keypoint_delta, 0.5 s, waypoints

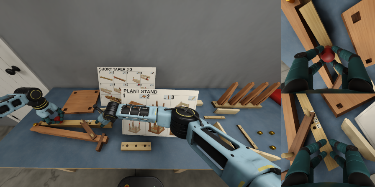R -245 556 314, -52 82 24, 43 0 90, 5, tips 19 -11 131, 19 10 131, -19 12 131, -19 -12 131. L -517 540 311, 0 100 0, 45 0 89, 17, tips 19 16 130, 19 -17 131, -19 -11 130, -19 8 131. Base. Head 0 45. Camera 618, 0 71 71, 100 0 0

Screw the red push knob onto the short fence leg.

R500506500500500500500500500t500500500i500500500m500501501r500496502 L500501501500500476495499525t500492498i500515494m500511495r500485492 B500500500 E499500
